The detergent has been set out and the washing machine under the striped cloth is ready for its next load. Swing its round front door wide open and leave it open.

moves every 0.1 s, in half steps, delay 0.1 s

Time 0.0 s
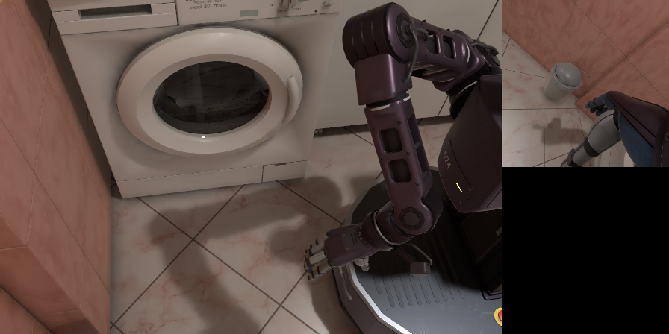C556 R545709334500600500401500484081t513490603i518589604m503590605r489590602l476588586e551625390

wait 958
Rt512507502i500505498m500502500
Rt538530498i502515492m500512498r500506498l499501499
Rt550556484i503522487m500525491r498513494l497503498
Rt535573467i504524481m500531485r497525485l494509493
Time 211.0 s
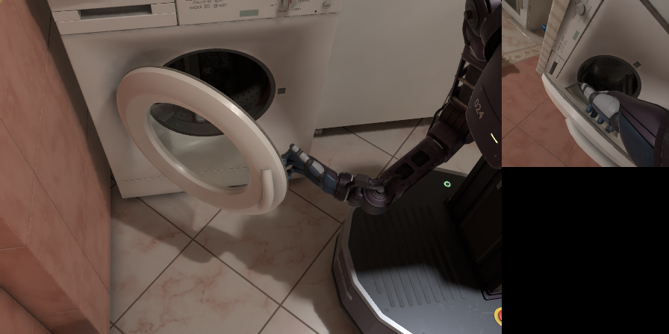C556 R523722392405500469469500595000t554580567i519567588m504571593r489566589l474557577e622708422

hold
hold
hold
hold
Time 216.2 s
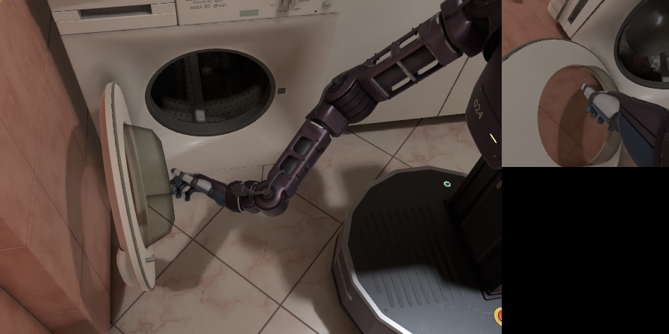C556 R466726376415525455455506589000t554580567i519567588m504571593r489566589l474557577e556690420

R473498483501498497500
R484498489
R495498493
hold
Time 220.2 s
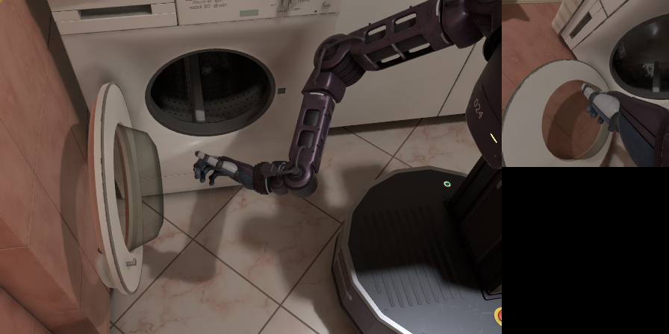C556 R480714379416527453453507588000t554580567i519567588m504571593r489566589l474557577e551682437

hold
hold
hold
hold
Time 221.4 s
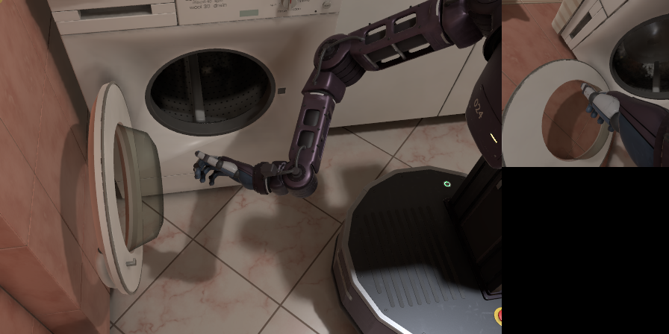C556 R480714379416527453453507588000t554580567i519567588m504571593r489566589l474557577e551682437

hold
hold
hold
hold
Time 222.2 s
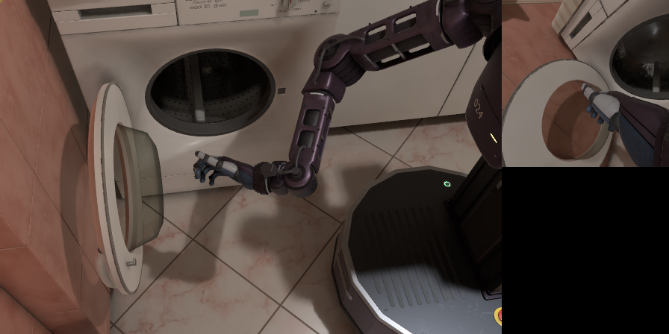C556 R480714379416527453453507588000t554580567i519567588m504571593r489566589l474557577e551682437

hold
hold
hold
hold
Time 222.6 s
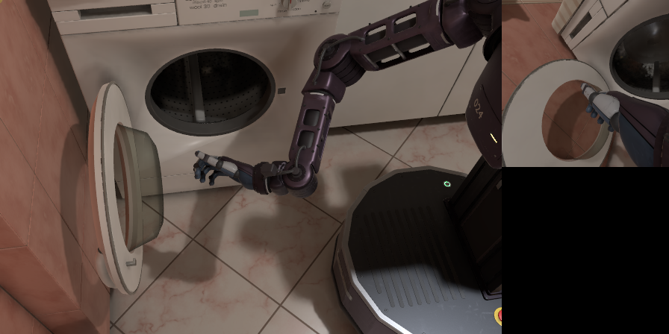C556 R480714379416527453453507588000t554580567i519567588m504571593r489566589l474557577e551682437

hold
hold
hold
hold
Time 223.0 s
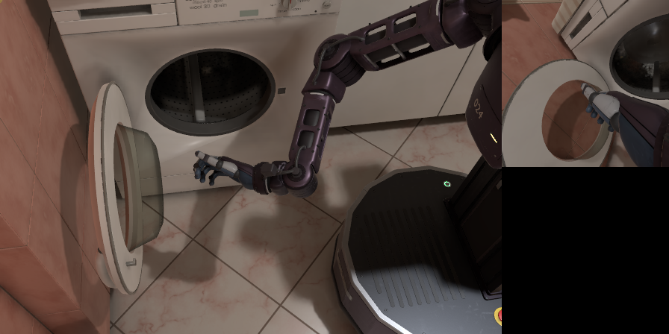C556 R480714379416527453453507588000t554580567i519567588m504571593r489566589l474557577e551682437

hold
hold
hold
hold
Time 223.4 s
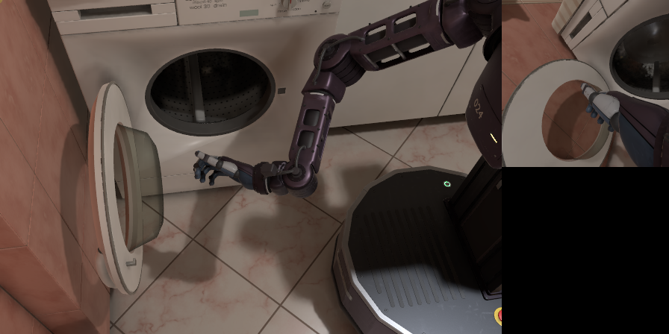C556 R480714379416527453453507588000t554580567i519567588m504571593r489566589l474557577e551682437

hold
hold
hold
hold
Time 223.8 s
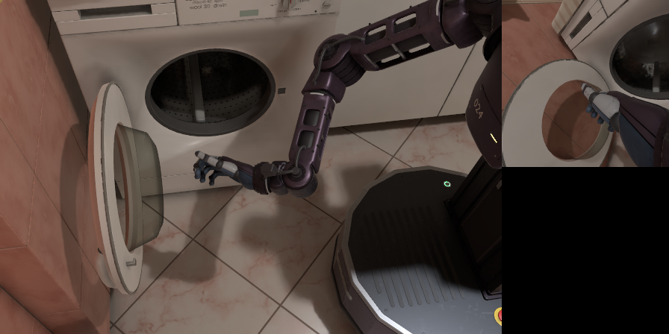C556 R480714379416527453453507588000t554580567i519567588m504571593r489566589l474557577e551682437

hold
hold
hold
hold
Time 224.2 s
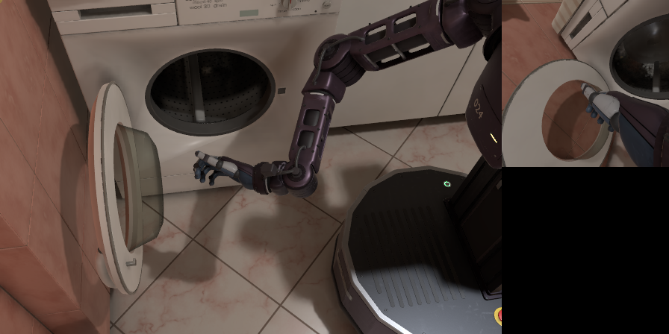C556 R480714379416527453453507588000t554580567i519567588m504571593r489566589l474557577e551682437

hold
hold
hold
hold
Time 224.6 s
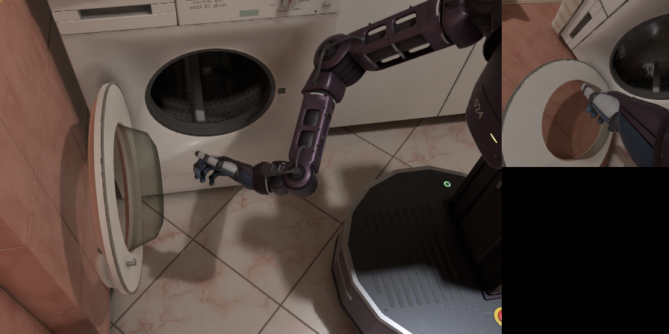C556 R480714379416527453453507588000t554580567i519567588m504571593r489566589l474557577e551682437

hold
hold
hold
hold
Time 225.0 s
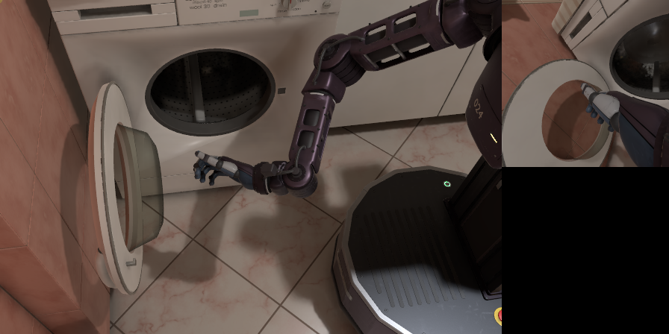C556 R480714379416527453453507588000t554580567i519567588m504571593r489566589l474557577e551682437

done
